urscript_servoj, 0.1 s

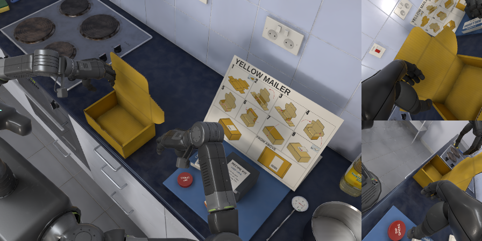R joints 72 50 -60 103 108 -81 -45, 410 -159 139, 1 0 -100, -10 100 -1, 87, tips 15 -4 125, 21 98 125, 4 98 125, -13 98 121, -27 97 106. L joints 71 58 -49 129 62 -78 27, 442 183 220, 29 6 -96, -80 56 -21, 47, tips 15 -15 125, 21 -78 125, 4 -78 125, -12 -78 121, -27 -81 109. Torso joints 345. Base. Camera -38 -539 1108, 48 37 -80, 62 -78 1
servoj([1.2553, 0.8808, -1.0427, 1.8053, 1.8794, -1.4214, -0.7888]) # right
rq_move(24) # right
set_thumb([0.015, -0.004, 0.125]) # right
set_index([0.021, 0.098, 0.125]) # right
set_middle([0.004, 0.098, 0.125]) # right
set_ring([-0.013, 0.098, 0.121]) # right
set_little([-0.027, 0.097, 0.106]) # right
servoj([1.2437, 1.0060, -0.8598, 2.2561, 1.0848, -1.3674, 0.4765]) # left
rq_move(129) # left
set_thumb([0.015, -0.015, 0.125]) # left
set_index([0.021, -0.078, 0.125]) # left
set_middle([0.004, -0.078, 0.125]) # left
set_ring([-0.012, -0.078, 0.121]) # left
set_little([-0.027, -0.081, 0.109]) # left
set_torso([0.345])
set_base([0.000, 0.000, 0.0000])

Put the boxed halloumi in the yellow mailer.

servoj([1.2833, 0.7657, -1.0581, 1.6496, 1.8471, -1.4397, -0.8302]) # right
set_index([0.021, 0.097, 0.125]) # right
set_little([-0.028, 0.099, 0.105]) # right
set_thumb([0.015, -0.015, 0.124]) # left
set_index([0.021, -0.077, 0.126]) # left
set_middle([0.004, -0.077, 0.125]) # left
set_ring([-0.012, -0.077, 0.121]) # left
set_little([-0.028, -0.080, 0.109]) # left
set_base([0.000, 0.000, -0.0001])
